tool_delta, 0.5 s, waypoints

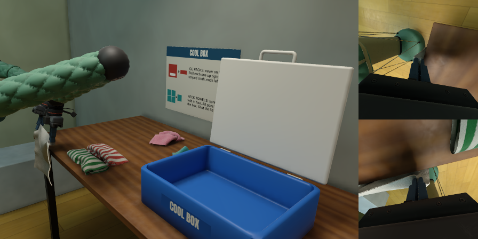R -598 462 1217, -14 98 -13, 66 0 -75, 3. L -749 462 1390, -31 91 -28, 68 42 59, 3. Camera 525, 1 27 96, 100 -3 0

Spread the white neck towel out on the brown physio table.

R563499509500500500497 L501562494502500500498
